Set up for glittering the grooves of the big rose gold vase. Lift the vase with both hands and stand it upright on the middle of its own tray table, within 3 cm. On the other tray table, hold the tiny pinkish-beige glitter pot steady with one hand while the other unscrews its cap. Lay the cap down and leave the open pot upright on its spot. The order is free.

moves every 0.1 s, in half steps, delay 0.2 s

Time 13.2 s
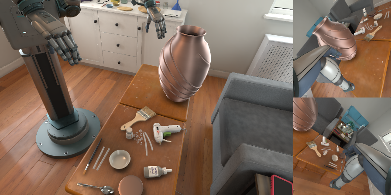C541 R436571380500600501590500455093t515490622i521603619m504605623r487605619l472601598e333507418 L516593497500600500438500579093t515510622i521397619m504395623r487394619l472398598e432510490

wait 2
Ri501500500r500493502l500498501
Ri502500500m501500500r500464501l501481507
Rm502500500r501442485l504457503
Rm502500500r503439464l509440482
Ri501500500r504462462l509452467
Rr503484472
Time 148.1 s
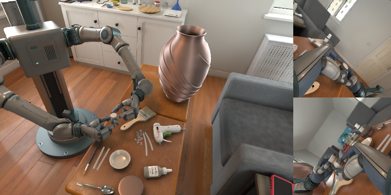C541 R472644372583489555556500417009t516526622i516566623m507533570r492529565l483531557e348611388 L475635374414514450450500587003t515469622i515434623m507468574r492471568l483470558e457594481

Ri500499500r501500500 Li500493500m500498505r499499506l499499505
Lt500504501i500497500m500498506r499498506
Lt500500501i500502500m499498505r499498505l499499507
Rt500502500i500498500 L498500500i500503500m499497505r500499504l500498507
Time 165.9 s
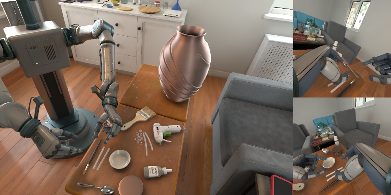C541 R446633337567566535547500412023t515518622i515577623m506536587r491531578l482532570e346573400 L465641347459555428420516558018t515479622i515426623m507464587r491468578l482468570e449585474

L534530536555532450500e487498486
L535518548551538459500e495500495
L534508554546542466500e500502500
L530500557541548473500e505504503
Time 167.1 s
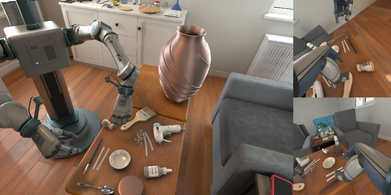C541 R446633337567566535547500412023t515518622i515577623m506536587r491531578l482532570e346573400 L476646377492599509517493598018t515479622i515426623m507464587r491468578l482468570e447586471

L476480511488532511500e507506505
L479482508488526509500e507502503
L485486505491520508500
L489490504493514506500
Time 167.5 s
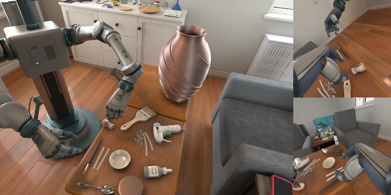C541 R446633337567566535547500412023t515518622i515577623m506536587r491531578l482532570e346573400 L470641379487599503544503590018t515479622i515426623m507464587r491468578l482468570e449586473

L494496501496508503500
hold
L498500500
hold
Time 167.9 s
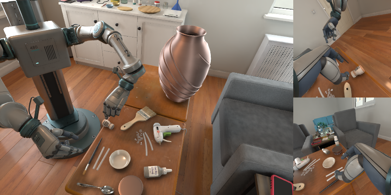C541 R446633337567566535547500412023t515518622i515577623m506536587r491531578l482532570e346573400 L468639380484599500552508585018t515479622i515426623m507464587r491468578l482468570e450587473

hold
L502508500t500499500i500499500
L502518500t500491499i500506500m500500499r500501498
L500536500t500499500i500501500m499500500r500500499
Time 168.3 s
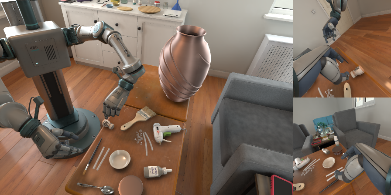C541 R446633337567566535547500412023t515518622i515577623m506536587r491531578l482532570e346573400 L468640380484599500552508585018t515479622i515426623m507464587r491468578l482468570e450587473

L500552498t501488498i501510499m500500498r500501498l501500499
L500558498502500500500t500504500i500498500m500500501r500500501l500499501
L500556500m500500501r500500501
L502546500t499507501m500500501r500499500
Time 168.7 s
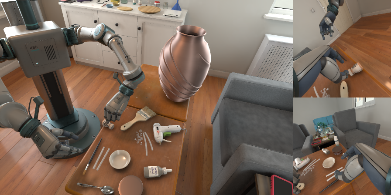C541 R446633337567566535547500412023t515518622i515577623m506536587r491531578l482532570e346573400 L468647380484599500551508585011t515473621i516430623m506464586r491469578l482468570e450590473

L502540500r500500499
L500528498500498498500
L500522500
L500512500
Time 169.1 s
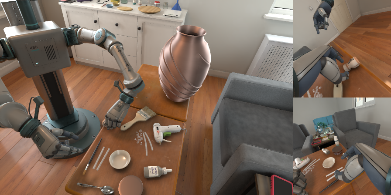C541 R446633337567566535547500412023t515518622i515577623m506536587r491531578l482532570e346573400 L468658380484599501551507585017t515478622i515428623m506464587r491468578l482467570e451595471

L500508500
hold
hold
hold
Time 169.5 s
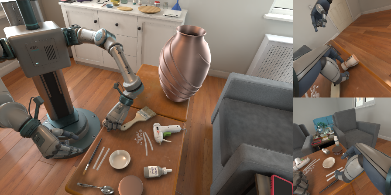C541 R446633337567566535547500412023t515518622i515577623m506536587r491531578l482532570e346573400 L468661380485599501551507586017t515478622i515428623m506464587r491469578l482467570e451596471

L498500500t500494500i500508500
hold
L498500502i499504500
Lt500496500i500502500
Lt502484495i503517496m500500498r500501498l501501499
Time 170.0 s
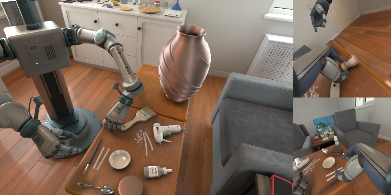C541 R446633337567566535547500412023t515518622i515577623m506536587r491531578l482532570e346573400 L468661380485599501551507586009t515473622i515434623m506464587r491469578l482467570e451595472

Lt504468485i506534487m500502496r500501496l501501496
Lt505462479i508540481m500502496l502501496
Lt505465481i507537483m500502496r500501496l502500496
Lt506464481i507537483m500502496r500501496l502500496
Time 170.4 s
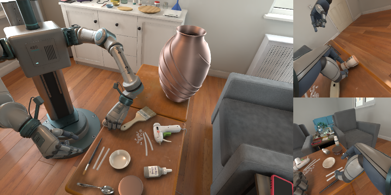C541 R446633337567566535547500412023t515518622i515577623m506536587r491531578l482532570e346573400 L468661380485599501551507586004t515470621i516437622m506465584r491469576l482468568e451595472

Lt506466483i507535485m500502496r500501496l501501496e492494489
Lt505469485i506532487m500501496r500501496l501501496e484488483
Lt503476490i504525492m500501496r500501496l500501496e482486483
Lt502483494i503518495m500501496r500501496e484488483
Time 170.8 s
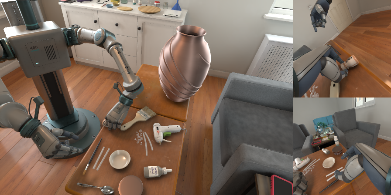C541 R446633337567566535547500412023t515518622i515577623m506536587r491531578l482532570e346573400 L468661380485599501551507586003t515470621i516437622m506467580r492470572l483469562e451595471

Lt502488496i502513497m500501496r500501496l500500497e484490483
L502498500t501492498i501510498m500501496r500500496
L502494500t501494499i501507499r500500496
L500484500499500496500t500501500i500499500m500499499r500499498l501499502
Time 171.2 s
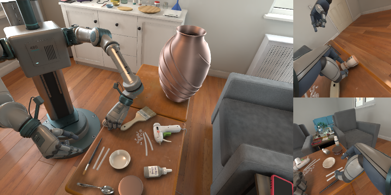C541 R446633337567566535547500412023t515518622i515577623m506536587r491531578l482532570e346573400 L468661380485599501551507586004t515471621i516436623m507468575r492472568l483470558e447592468

L502472500496498489500t500499499m500498504r500499502l500499506
L502468498490498480500m500498507r500499505l500499508e482440514
L504474497486498472500t501493498i500505499r500499505
L505478495485496468500t502486496i502514497m500499503r500500501l500500503
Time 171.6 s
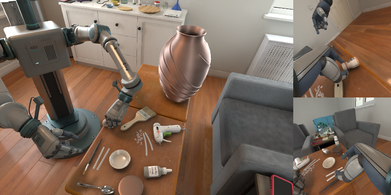C541 R446633337567566535547500412023t515518622i515577623m506536587r491531578l482532570e346573400 L468656380490600498551506586007t515473622i516434623m507467575r492471568l483469560e446587469

L505480497485496468500t503476492i504525493m500500498r500500497l501500500
L505482497485496468500t505465483i507537485m500501496r500501496l501500497
L505482497487496468500t505461479i507541480m500501496r500501496l501500497
L503482495487496468500t504467484i505531487m500501496r500501496l501500496
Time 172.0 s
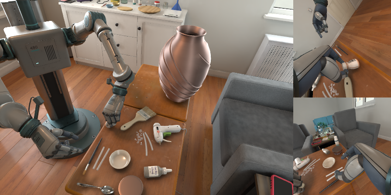C541 R446633337567565535547500412023t515518622i515577623m506536587r491531578l482532570e347573400 L470652378511599488550505587004t516471621i516436623m507466579r492470572l483469564e441574473

L503482495485498466500t503475490i504523492m500501496r500501496l501500496
L505482495485498466500t503484494i502514496m500501496r500500496l500500496
L507484496485496468500t502494498i498506498m500501496r500500496l500500496
L505486495485496468500t504499500i493501499m500500496r499500496l500500498
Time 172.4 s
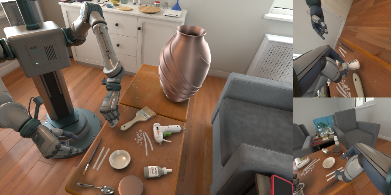C541 R446633337567565535547500412023t515518622i515577623m506536587r491531578l482532570e347573400 L472648377538590477548502588003t514470621i522437623m507468573r492472567l484469558e437566477

L505484495485496468500t504493498i498508498m500499501r499499499l501500503
L507486492485494468500t503478492i503522494m500499504r499499502l501500506
L509490492487494468500t504463481i507537484
L509494492487492466500t505456474i510545476m500500501r500500499l501500502
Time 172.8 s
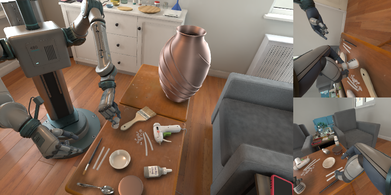C541 R446633337567566535547500412023t515518622i515577623m506536587r491531578l482532570e347573400 L474644376556577470546500589005t517472622i515435622m507468570r492471564l483469556e437562481

L511496492487490468500t504461478i508541480m500500497r500500496l500500499e509510496
L511500492487488468500t503467484i507535485l500500498e503512485
L512504489489486468500t503470486i506533487e492514473
L512504487490486470500t502475490i505526491m500500498e480514463
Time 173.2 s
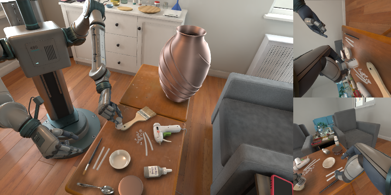C541 R446633337567566535547500412023t515518622i515577623m506536587r491531578l482532570e347573400 L477642374577556468540499592002t517469621i516436622m507467572r492471566l483469558e439563482

L514504489490486470500t501482493i503519494r500500498l501500500e473514457
L514504489489486468500t500487496i502514497e469518451
L514506489489486468500t499491497i501509498e467524450
L512506489490486471500t500489496i502512497m500500501e467528452
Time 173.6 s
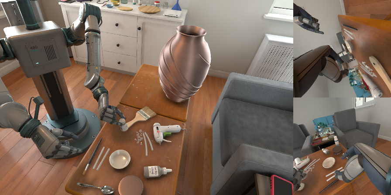C541 R446633337567566535547500412023t515518622i515577623m506536587r491531578l482532570e347573400 L481642372590533473529498596004t517470622i515436622m507467570r492471564l483469556e435566474

L510506490493488475500t501484495i503517496l501500501
L509502492494490479500t501485495
L505502495495494487500t502475490i504527491m500500501r499500500l501500502
L504500497498496492500t503473489r499500499
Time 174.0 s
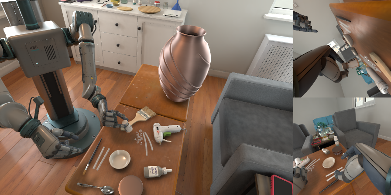C541 R446633337567566535547500412023t515518622i515577623m506536587r491531578l482532570e346573400 L483642370597512480520499598004t516471621i516436623m507467571r492471564l483469556e429572464

Lt502481493i501517495m500501497r500501497l500500498
L500500500500500500500t503491498i496508498l500500497
Lt503501500i495499499l500500498
Li497499500m500499505r499499503l501500505
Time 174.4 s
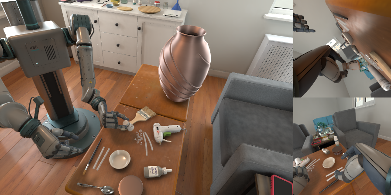C541 R446633337567566535547500412023t515518622i515577623m506536587r491531578l482532570e346573400 L484642369598507483517500598003t513471621i519437623m507468570r492472563l483469556e426575461

Lm500498510r499498508l501499510
Lt499497500i500502500m500498512r499498510l500499511
Lt500484495i502517496r500499506
Lt502470487i505531489m500500501r500500499l501500502
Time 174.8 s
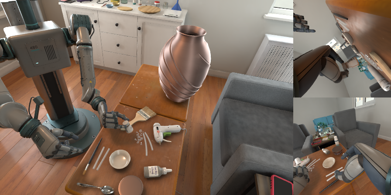C541 R446633337567566535547500412023t515518622i515577623m506536587r491531578l482532570e346573400 L484642369598507482518500598007t516472622i515434623m507467575r492471569l483469561e427575461

Lt504465483i507537485m500501496r500501496l501500497
Lt505467484i506534486
L500502500500500502500t504475490i503526491m500501496r500501496l501500496
L500504500501500506500t504480493i502520494m500501496r500501496l501500496
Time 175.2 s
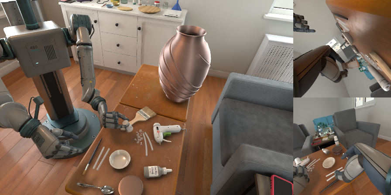C541 R446633337567566535547500412023t515518622i515577623m506536587r491531578l482532570e346573400 L484642369598507482518500598003t514470621i517437623m507467579r492470571l483469563e427575461

L500508500501500512500t503486496i501514497m500501496r500500496
L502514500503500522500t503490497i501510498m500500496r500500496l501500498
L502518500506500527500t502492498i501507499
L502520498504500530500t500499499i500499500m500499499l501500501
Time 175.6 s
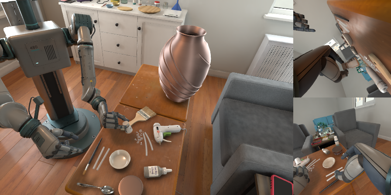C541 R446633337567566535547500412023t515518622i515577623m506536587r491531578l482532570e346573400 L484644369597514482518500598004t515471622i516437622m507468573r492471566l483469558e428574462

L502520498504500530500m500499506r500499503l500500505
L502516498506500527500m500498509r499499506l500499508
L502512500505500522500t499494499i500504500m499498509r499499507l500499508
L500508500501500514500t500487497i501511498m499499504r499499503l500499505
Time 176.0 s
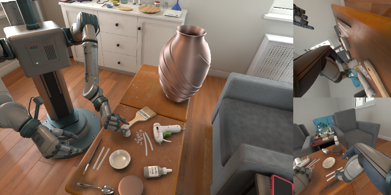C541 R446633337567566535547500412023t515518622i515577623m506536587r491531578l482532570e346573400 L484649369592536484517500598007t516473622i515435623m507467574r492471567l483469560e433574466

L500506500500500508500t501479493i503521495m500500499r500500498l501500500
Lt503476491i504524493m500501496r500501496l501500496
Lt502481493i503518495m500501496r500501496
Lt501488496i501509498m500501496r500501496l501500496
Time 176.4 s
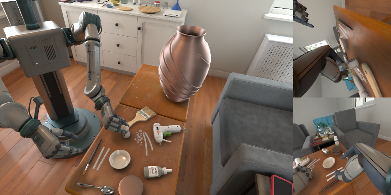C541 R446633337567566535547500412023t515518622i515577623m506536587r491531578l482532570e346573400 L484651369588544484517501598005t515472622i516437622m506466579r491470572l483469564e436574468

Lt501497499i500499500m500501496r500501496l501500496
L502502500t501499500i500499500m500500498r500500497l501500500
L508504498498500498500t501498500i500501500m500499504r500499502l500500505
L510508498496500499500t501491497i501510498m500499506r500499504l500500507
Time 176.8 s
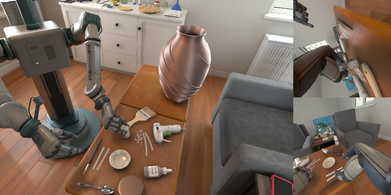C541 R446633337567566535547500412023t515518622i515577623m506536587r491531578l482532570e346573400 L484651369588544484517501598006t515472622i515435623m506467574r492471568l483469558e436574468

L506510499t502477492i503523494m500500504r500499502l500500505
L500508500t504466484i507535486m500500499r500500497l501500500
Lt504466483i507535485m500501496r500501496l501500497
L500502500t502480492i503520494m500501498r500501498l500500499
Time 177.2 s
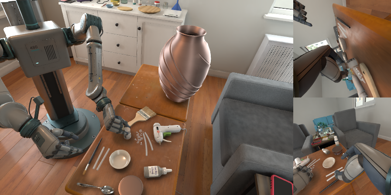C541 R446633337567566535547500412023t515518622i515577623m506536587r491531578l482532570e346573400 L486652368588544483517503598004t515471622i516437622m506466579r492470572l483469564e437576467

Lt500498500i500501500m500500502r500500502l500500502
Lt501502500i500497500
Lt501504500i500495500
Lt501507500i500492501m500499502r500499502l500500502
